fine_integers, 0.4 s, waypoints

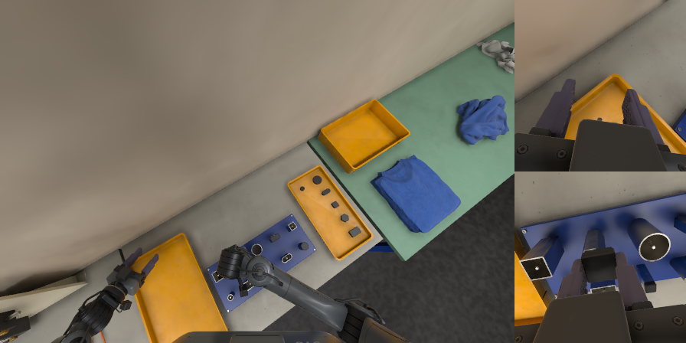R 181 71 149, 0 -1 -100, 52 -86 1, 37. L 194 405 170, 75 -25 -62, -31 -95 0, 59. Base. Head 0 69. Camera 216 0 971, 36 0 -93, 0 -100 0
18112,7098,14895,30196,8415,50,3669,19397,40538,17031,26731,-4269,12994,5871,0,0,0,-7,12012

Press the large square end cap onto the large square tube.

13459,13268,14970,30245,8442,28,2670,19381,40541,17035,26714,-4268,13001,5871,-11,13,-1,-10,12012
